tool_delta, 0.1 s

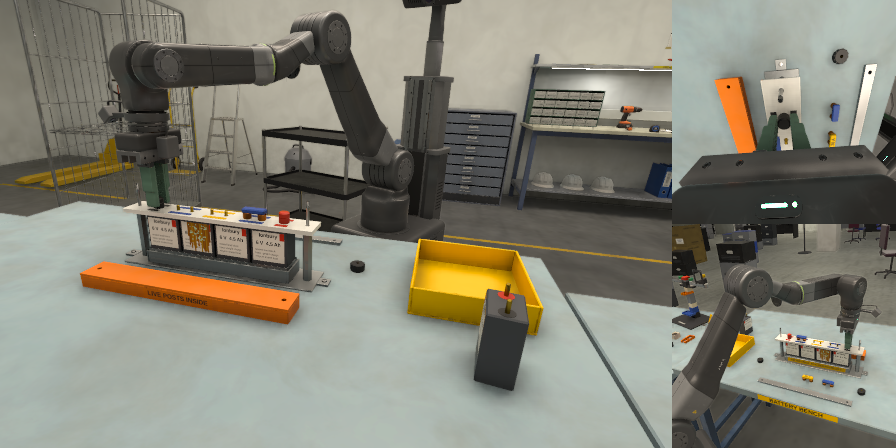R -319 199 672, 0 100 0, 25 0 97, 17. Base. Camera 321, 1 33 94, 100 -3 0

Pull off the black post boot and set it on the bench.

R501502485500500500483
